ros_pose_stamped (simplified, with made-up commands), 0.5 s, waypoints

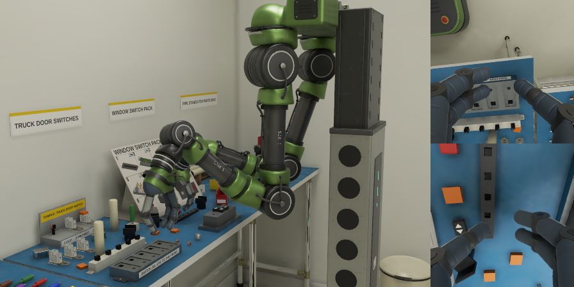R 496 51 55, -6 -1 -100, -99 -15 6, 27, tips 0 -23 145, 12 21 146, -12 22 147. L 277 495 151, 0 0 -100, 21 98 0, 26, tips 0 22 146, 12 -21 147, -12 -21 146. Base. Camera -397 1456 545, 46 -87 -16, -88 -47 -1
right_pose: {position: {x: 0.4961, y: 0.0513, z: 0.0549}, orientation: {x: 0.760, y: -0.650, z: -0.019, w: 0.024}}
right_gripper: {position: 0.0274}
right_thumb: {thumb_x: 0.0000, thumb_y: -0.0229, thumb_z: 0.1454}
right_index: {index_x: 0.0115, index_y: 0.0215, index_z: 0.1462}
right_middle: {middle_x: -0.0115, middle_y: 0.0217, middle_z: 0.1466}
left_pose: {position: {x: 0.2766, y: 0.4951, z: 0.1508}, orientation: {x: 0.104, y: 0.995, z: -0.001, w: 0.002}}
left_gripper: {position: 0.0259}
left_thumb: {thumb_x: 0.0000, thumb_y: 0.0219, thumb_z: 0.1455}
left_index: {index_x: 0.0115, index_y: -0.0212, index_z: 0.1466}
left_middle: {middle_x: -0.0115, middle_y: -0.0210, middle_z: 0.1464}
base: {forward: 0.0000, left: 0.0000, turn_left: 0.000}

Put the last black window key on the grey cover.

right_pose: {position: {x: 0.5572, y: 0.0774, z: 0.0330}, orientation: {x: 0.774, y: -0.632, z: -0.019, w: 0.029}}
right_thumb: {thumb_x: 0.0000, thumb_y: -0.0228, thumb_z: 0.1454}
right_index: {index_x: 0.0115, index_y: 0.0214, index_z: 0.1462}
right_middle: {middle_x: -0.0115, middle_y: 0.0217, middle_z: 0.1465}
left_pose: {position: {x: 0.2768, y: 0.4950, z: 0.1505}, orientation: {x: 0.104, y: 0.995, z: -0.002, w: 0.001}}
left_gripper: {position: 0.0264}
left_thumb: {thumb_x: 0.0000, thumb_y: 0.0221, thumb_z: 0.1456}
left_index: {index_x: 0.0115, index_y: -0.0215, index_z: 0.1467}
left_middle: {middle_x: -0.0115, middle_y: -0.0213, middle_z: 0.1465}
